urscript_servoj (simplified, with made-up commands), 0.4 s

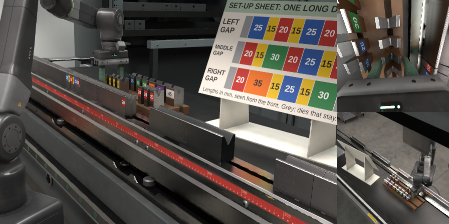R joints -11 31 71 0 77 127, 586 35 46, 0 0 -100, -90 44 0, 55. Torso joints 349. Base. Camera -598 -863 339, 84 47 -25, 50 -87 3
servoj([-0.1911, 0.5484, 1.2432, -0.0032, 1.3499, 2.2188])
rq_move(128)
set_torso([0.349])
set_base([0.000, 0.000, 0.0000])

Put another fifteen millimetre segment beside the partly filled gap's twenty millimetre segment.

servoj([-0.1905, 0.5498, 1.2424, -0.0032, 1.3507, 2.2181])
rq_move(221)
